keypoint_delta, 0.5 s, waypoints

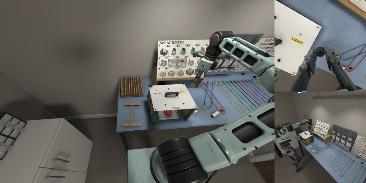R 398 471 501, -1 100 0, 66 1 75, 24. Base. Head -5 49. Camera 728, 0 75 66, 100 0 0

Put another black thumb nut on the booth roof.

R460491542525501514475500488 B500500500 E501499
